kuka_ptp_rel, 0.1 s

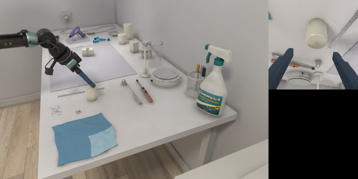R joints -8 -52 -1 138 0 -55 -3, 255 40 101, 49 10 -87, -19 98 0, 79. Torso joints 703. Camera 184 -722 508, 29 80 -53, 93 -37 -3

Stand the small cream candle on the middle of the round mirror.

PTP_REL {A1 0.06, A2 0.56, A3 -0.14, A4 -1.37, A5 -0.13, A6 0.82, A7 0.04}
